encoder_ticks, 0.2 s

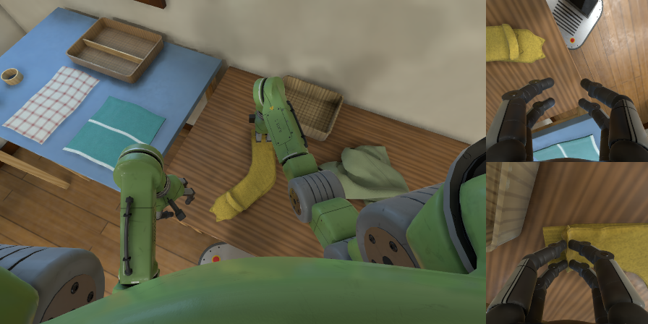R joints -8 -7 55 46 144 109 -21, 525 -143 37, 5 -1 -100, -99 12 -6, 0, tips 18 -6 148, 18 9 148, -18 10 148, -18 -6 148. L joints -11 -47 48 116 75 -165 27, 283 158 140, 0 0 -100, -51 86 0, 40, tips 18 28 147, 18 -28 146, -18 -28 146, -18 27 147. Torso joints 777. Base. Head -8 66. Camera 92 -8 800, 40 -6 -91, -14 -99 0
1961,1965,2670,2567,3683,3292,1811,0,18,-6,148,18,9,148,-18,10,148,-18,-6,148,1924,1519,2596,3373,2901,175,2351,40,18,28,147,18,-28,146,-18,-28,146,-18,27,147,777,0,0,2048,1957,2799

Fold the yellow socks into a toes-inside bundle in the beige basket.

1949,1863,2691,2682,3699,3210,1863,0,18,26,127,18,-34,117,-18,-32,118,-18,37,116,1923,1518,2596,3374,2901,176,2352,40,18,28,146,18,-28,147,-18,-28,147,-18,28,147,777,0,0,2048,1957,2799
